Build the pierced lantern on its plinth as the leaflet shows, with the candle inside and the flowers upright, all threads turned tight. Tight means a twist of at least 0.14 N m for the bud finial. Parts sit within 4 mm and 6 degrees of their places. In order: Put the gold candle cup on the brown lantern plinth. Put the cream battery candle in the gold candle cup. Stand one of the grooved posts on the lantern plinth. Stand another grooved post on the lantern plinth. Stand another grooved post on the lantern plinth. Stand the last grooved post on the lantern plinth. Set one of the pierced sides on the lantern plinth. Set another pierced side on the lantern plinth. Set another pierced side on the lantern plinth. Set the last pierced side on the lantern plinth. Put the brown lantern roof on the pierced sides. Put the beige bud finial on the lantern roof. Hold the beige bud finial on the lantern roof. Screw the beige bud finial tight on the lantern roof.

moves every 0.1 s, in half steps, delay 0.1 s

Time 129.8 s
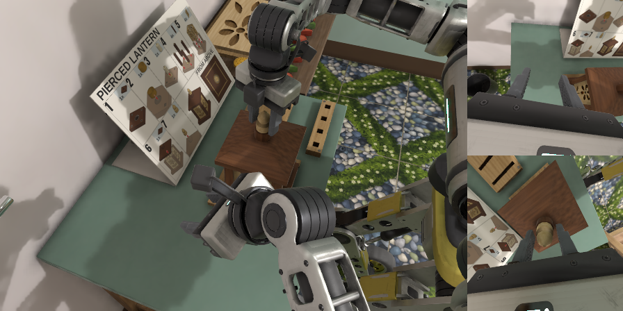C554 R514629364499600499572500431029e552591424 L485620313443571541558500582054e540599224

hold
R500500500500508500500
R500500500500544500500e502488501
R500500500500582500500
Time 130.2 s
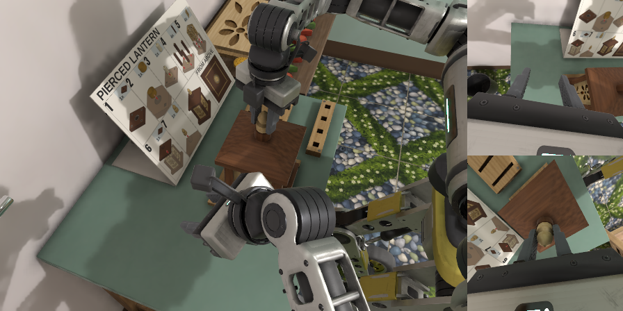C554 R514629364499600499567500426029e552591424 L485620313443571541558500582054e540599224

R500500500500598500500
R500500500498602499500
R500500500498602499500
R501500498498602499500
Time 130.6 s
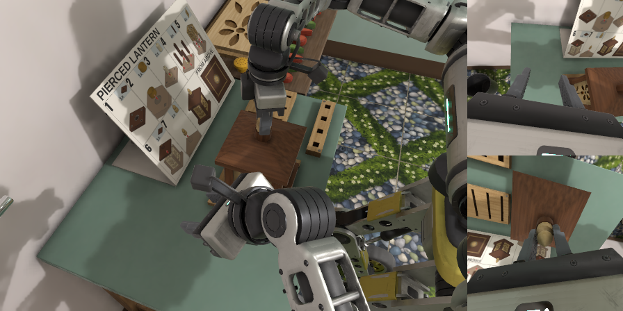C554 R514629364499600500499500400029e552588425 L485620313443571541558500582054e540599224

R501500498498602499500
R500502500498602499500
R500502500498602499500
R501502498498602499500
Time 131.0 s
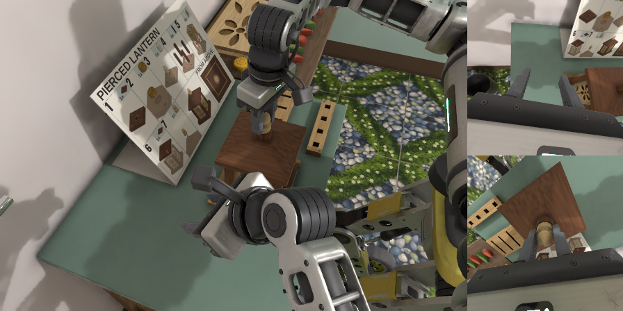C554 R514629364500600500429500430029e552587424 L485620313443571541558500582054e540599224

R499502498499602502500
R498502499499602502500
R500502500498602499500
R500502500498604499500e506482502
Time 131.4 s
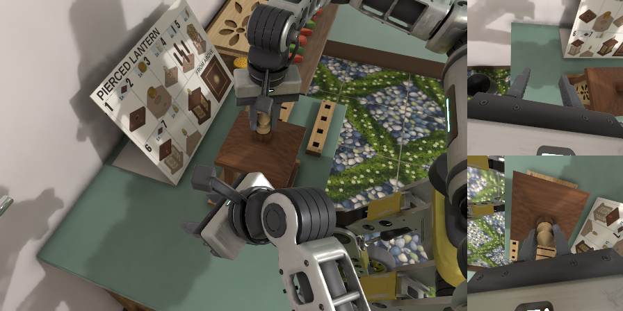C554 R514629364500600500400500500029e553585424 L485620313442571541558500582054e540599224

R500502500500602500500
R500502500500602500500
R498502499500602500500
R498502499500602500500
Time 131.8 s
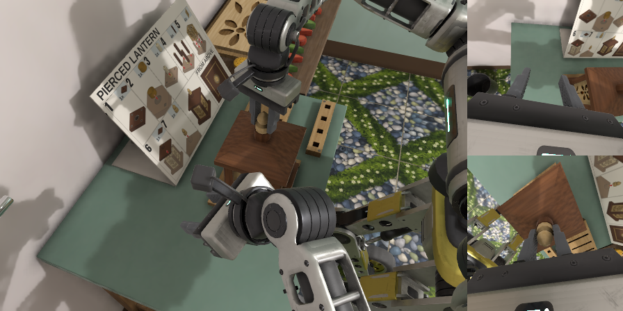C554 R515629364500600500430500571029e554581425 L485620313442571541558500582054e540599224

R498502499499602502500
R498502499499602502500
R500502500498602499500
R500502500498602499500
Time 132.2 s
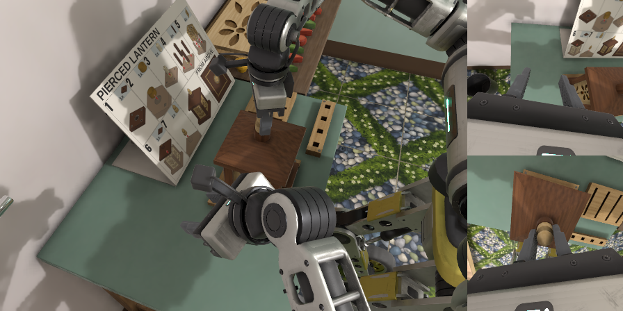C554 R515629364500600500500500600029e554579424 L485620313442571541558500582054e540599224

R498500499500602500500
R498500499500600500500
R498500499499592502500
R500500500499584502500
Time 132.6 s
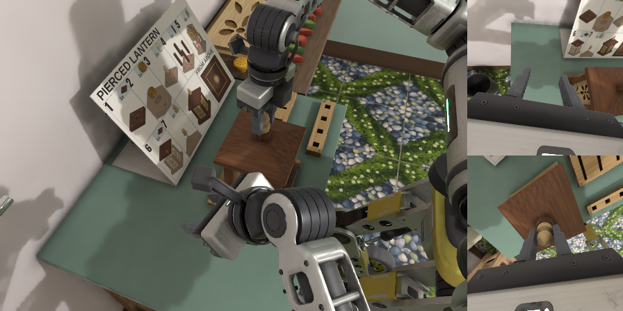C554 R514629364500600500569500572029e555576424 L485620313443571541558500582054e540599224

R500500500498578499500
R498500499498574499500
R498500499500566500500e506482495
R500500500500554500500
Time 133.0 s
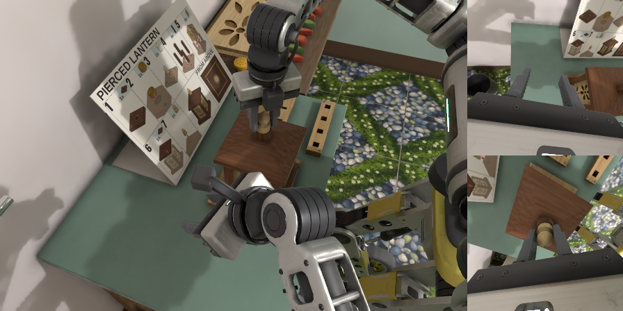C554 R514629364500600500597500523030e556573423 L485620313443571541558500582054e540599224

R500500500499532502500
hold
hold
R500500500500502500532
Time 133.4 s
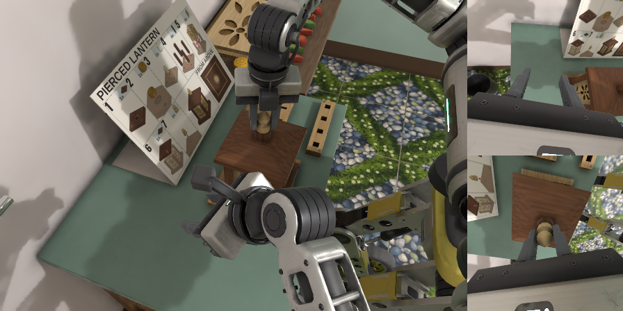C554 R514629364499600500600501504028e557571423 L485620313443571541558500582054e540599224

hold
hold
hold
R500498500
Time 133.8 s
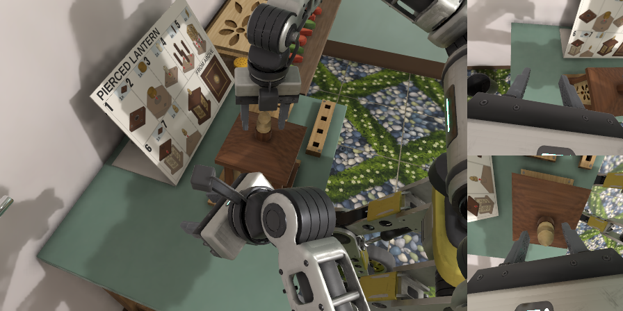C554 R514629364499600500600501503060e557571423 L485620313443571541558500582054e540599224

R500490500
R500476500
R502456501
R505440504500500500540
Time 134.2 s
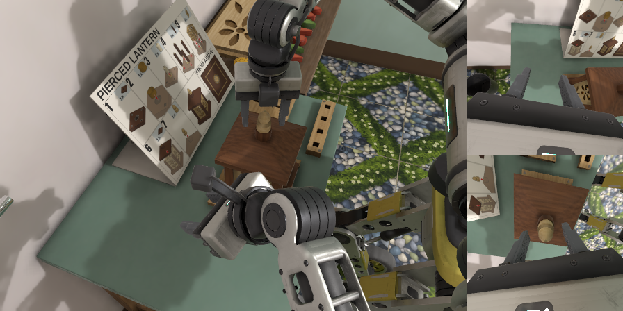C554 R514626364499600500600501503060e557570423 L485620313443571541558500582054e540599224

R514442515499500504540
R526452531499500510538
R542470548500500515500
R554486563499500518500
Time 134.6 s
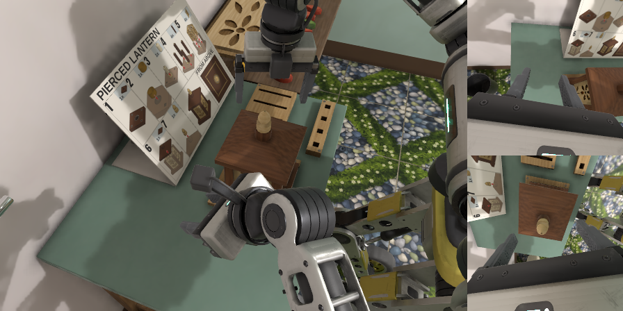C554 R519614369494600499600506503110e563564427 L485620313443571541558500582054e540599224

R562494571500500521500
R564496572500500521500
R561498567498500520500
R556498563499500518500
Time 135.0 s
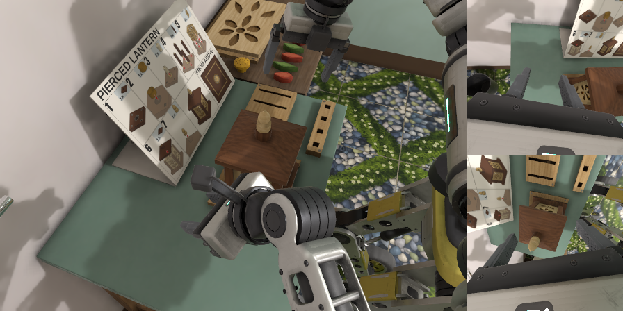C554 R532612385477597498597523502110e580565445 L485620313443571541558500582054e540599224

R540500546500500513500
R525500527500500506500
R511500512501500502500
hold
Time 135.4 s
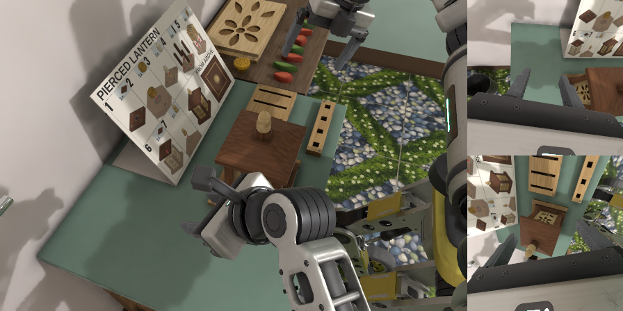C554 R540612394468595497595532502110e595570455 L485620313443571541558500582054e540599224

hold
hold
hold
hold
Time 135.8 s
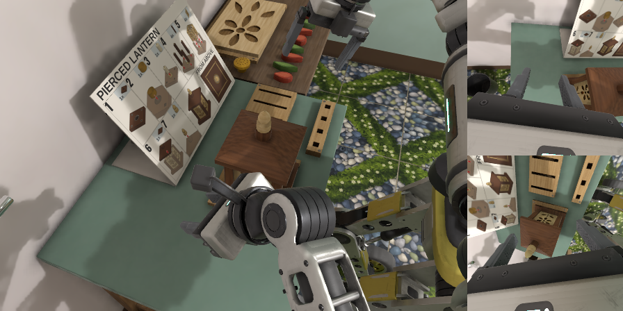C554 R540612394468595498595532502110e595570456 L485620313443571541558500582054e540599224

hold
hold
hold
hold
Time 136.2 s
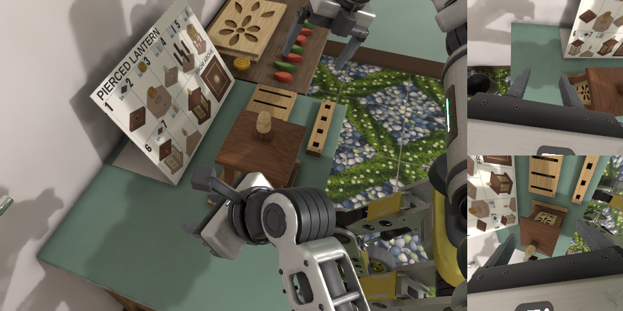C554 R540612394469595498595532502110e595570456 L485620313443571541558500582054e540599224

hold
hold
hold
hold
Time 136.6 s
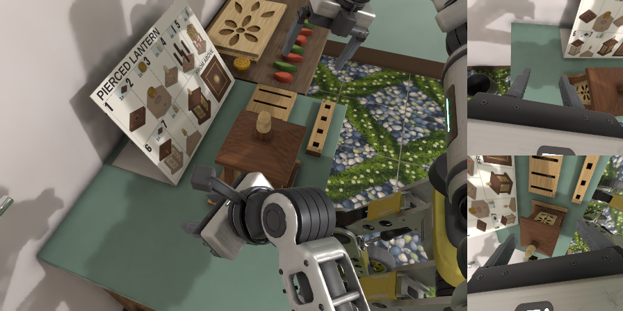C554 R540612394469595498595531502110e595570456 L485620313443571541558500582054e540599224

done
